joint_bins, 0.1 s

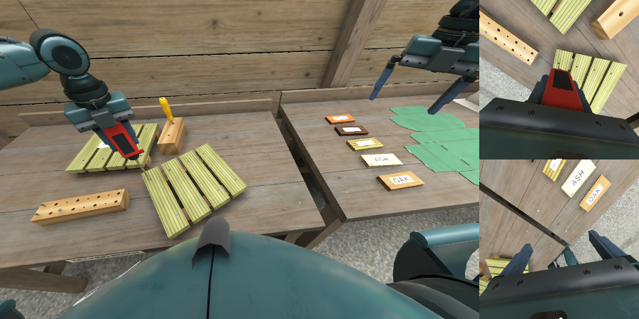R joints 121 72 -98 89 -80 111 -121, 420 -444 317, 1 1 -100, -64 -77 -1, 110. L joints 108 52 -100 100 100 -92 76, 469 259 217, 2 2 -100, 48 -88 0, 42. Torso joints 335. Base. Camera 107 -10 503, 67 -8 -73, -12 -99 0

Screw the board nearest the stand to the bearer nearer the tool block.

128 128 128 128 128 128 128 255 128 128 128 129 128 128 128 74 128 128 128 128
